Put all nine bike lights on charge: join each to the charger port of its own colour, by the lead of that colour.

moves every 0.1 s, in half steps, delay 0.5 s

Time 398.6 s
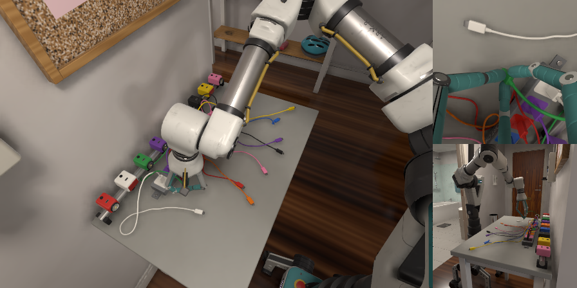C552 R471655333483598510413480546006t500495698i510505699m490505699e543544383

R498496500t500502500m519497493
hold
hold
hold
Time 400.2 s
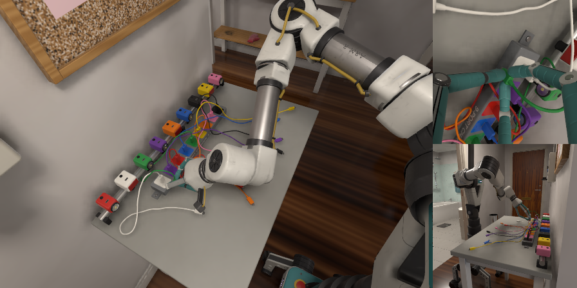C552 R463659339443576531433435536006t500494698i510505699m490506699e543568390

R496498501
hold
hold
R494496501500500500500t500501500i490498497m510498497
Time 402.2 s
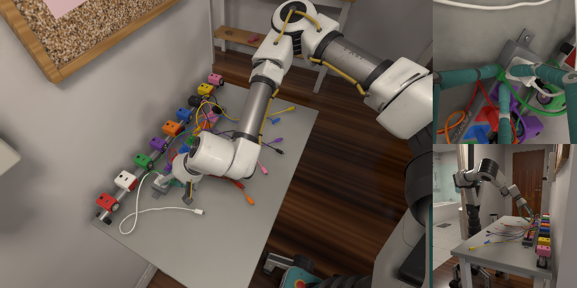C552 R458660341454585526425447540018t500482700i513507699m487507699e544568391

Rm504498500
Rt500507498i495497498m505497498
Rt500510497i492496496m509496496
Rt500510497
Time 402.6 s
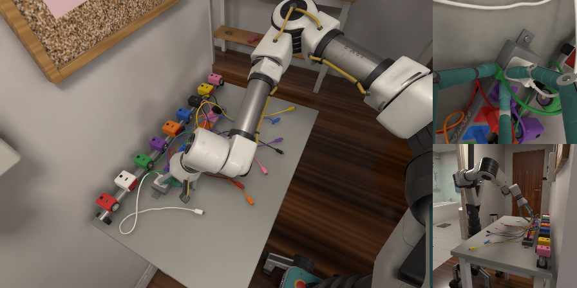C552 R458660341455586525424449541012t500480700i507504700m492505699e544568391

hold
hold
hold
hold
R500496498
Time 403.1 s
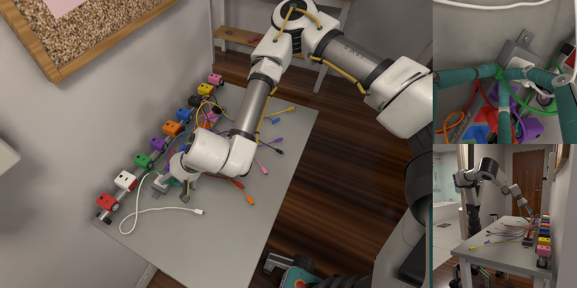C552 R458660341455586525424449541006t500481700i504501699m495502699e544568391

R502492498
R505476495498500498500
R507454495497500496500
R508426497495500491500
R506402499492500487500e525434502
R499384506491500483500t500508498i491495496m509495496e526422498
R490376516489500481500t500509497i489494495m510494495e525420492
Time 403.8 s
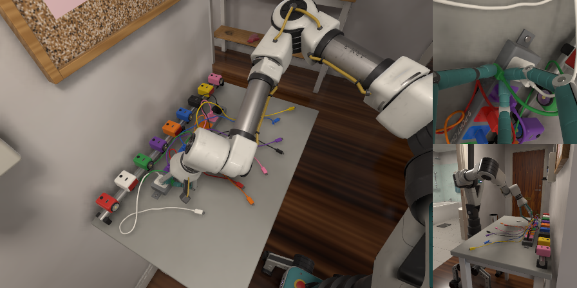C552 R458660341455586525424449541005t500482699i504501699m495502699e544568391

R472382532489500481500t500510497i488494494m512493494
R454398547489500481500t500511497i486493494m513493494
R432436560489500481500t500512496i485492493m514492493
R415476567491500481500t500513496i484491493m516491493
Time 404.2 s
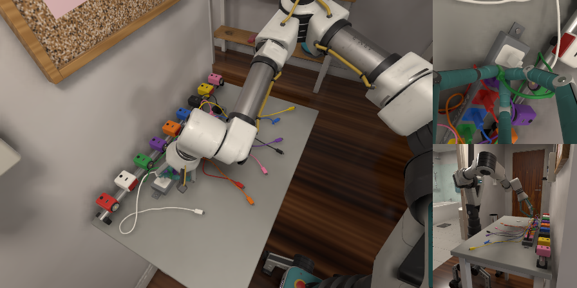C552 R460648341460589522422454543004t500484699i504502699m495502699e547561391

R410518564491500481500t500514496i483491492m517491492e439528468
R419546556491500483500t500515495i481490491m518490491e439538468
R441558539t500516494i480489490m520489490e450542477
R463558524t500517494i479488489m521488489e468536487
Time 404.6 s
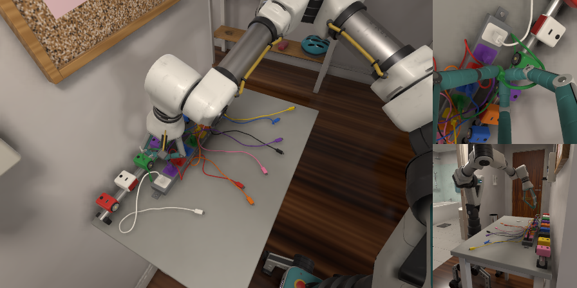C552 R455629347470594516418466545003t500485699i504502699m496502699e550549390

R485540508t500517494i477487489m522487489
R494518503t500518493i476486487m523486488
Rt500519493i475486487m525486487
Rt500520492i474485486m526485486
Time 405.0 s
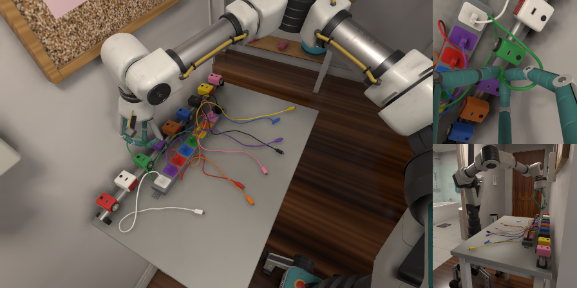C552 R441633357481598510414479547003t500486699i504502699m496502699e541552384

Rt500521492i472484485m527484485
Rt500522491i471484484m528484484
Rt500523491i470483483m530483483
Rt500524490i469482482m531482482
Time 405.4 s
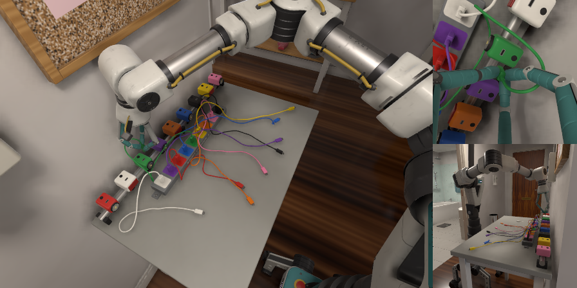C552 R438639360482598510414479547002t500486698i504502699m496502699e537556383

R501494496t500525490i468481481m532481481
Rt500526489i467481480m533481480
Rt500527489i466480479m534480479
Rt500528488i464479478m535479478
Ri463478477m536479477
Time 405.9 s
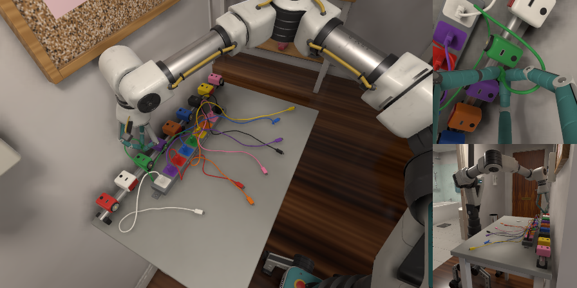C552 R437639360481598510414479547001t500487698i503502699m496502699e537556383

Rt500529487i462478476m537478476
hold
R499500496
R497502494498500500500
R494508489496500501500
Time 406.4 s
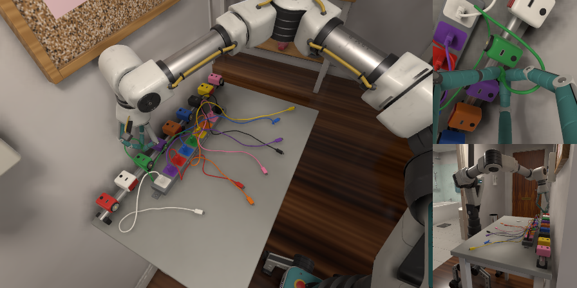C552 R438639359481598510414479547001t500487698i503502699m496502698e537556383

R492512485494502503500
R493518483495502505500
R494520485495502505500
R496520488495500505500
R497514492
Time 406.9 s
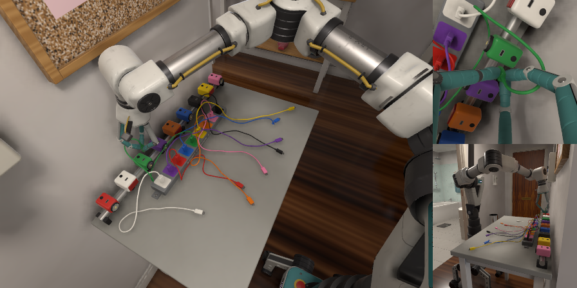C552 R437639359481598510414479547001t500488697i503502699m497503698e537556383

R499510496496500503500
R500506498
R500506500
R500504502
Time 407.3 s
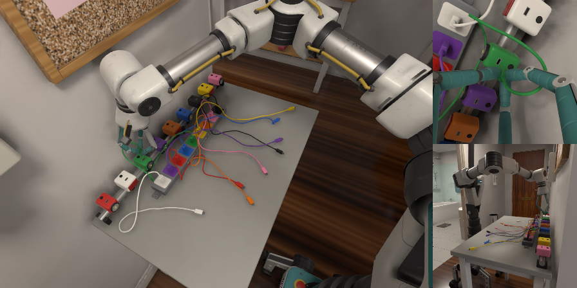C552 R436642357480598507415479548001t500488697i503502699m497503698e537558383

R502504500
R502504500
R502506498
hold
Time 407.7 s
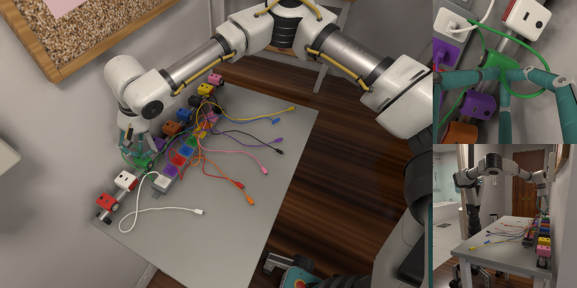C552 R435645356478597504415479549001t500488697i503502699m497503698e537560384

hold
hold
Rt500537482i453472466m546472467
R502506498t500539480i451471463m548471464
